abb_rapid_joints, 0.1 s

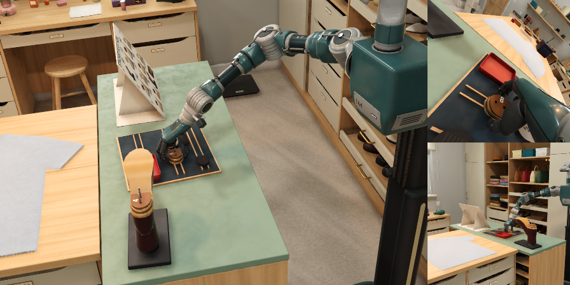R joints 55 69 -79 84 56 -34 37, 575 -407 27, 1 1 -100, 100 -9 1, 54, tips 15 12 124, 23 81 125, 6 81 126, -10 40 66, -22 39 59. Torso joints 828. Base. Camera 879 1144 1129, -23 -80 -56, -95 31 -6
MoveAbsJ [55.2,68.7,-79.2,84.3,56.1,-33.8,37.2], vmax, fine, tool0;
g_MoveTo 53.8;
Set_thumb [15.4,12.4,124.2];
Set_index [23.2,80.9,125.2];
Set_middle [6.4,81.4,125.6];
Set_ring [-10.0,39.8,66.3];
Set_little [-21.6,38.9,59.5];
Set_torso [828.1];
Set_base [0.0,0.0,0.0];

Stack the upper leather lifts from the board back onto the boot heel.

g_MoveTo 34.1;
Set_thumb [15.4,16.8,124.2];
Set_index [23.2,76.0,125.2];
Set_middle [6.4,76.4,125.6];
Set_ring [-10.0,39.7,66.3];
Set_little [-21.4,38.9,59.4];
